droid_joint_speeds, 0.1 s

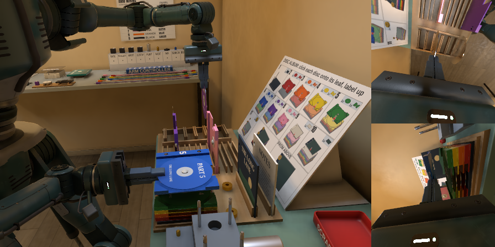R joints 32 24 -100 105 114 73 14, 389 27 93, 94 35 1, 0 2 -100, 0. L joints 70 77 -70 109 86 -91 -38, 402 389 198, 1 0 -100, -94 -35 -1, 0. Torso joints 405. Base. Camera 603 -434 421, -28 88 -39, 96 29 -5

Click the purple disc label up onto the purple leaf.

[-0.01, 0.02, 0.00, 0.02, -0.01, 0.01, -0.01, 1.00, 0.51, -0.10, 0.06, 0.21, 0.29, -0.49, 0.34, 1.00, -0.003, 0.000, 0.000, 0.00]
